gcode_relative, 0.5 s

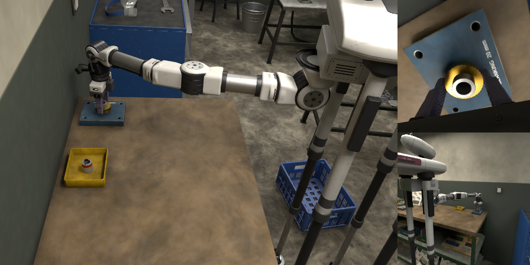R 947 -62 47, -1 0 -100, 4 -100 0, 57. Base. Camera 454 1111 930, 8 -78 -62, -98 -17 8

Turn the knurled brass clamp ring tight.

G91 G1 X0.0 Y0.0 Z0.0 A-0.5 B-0.2 C-50.8 S46.7
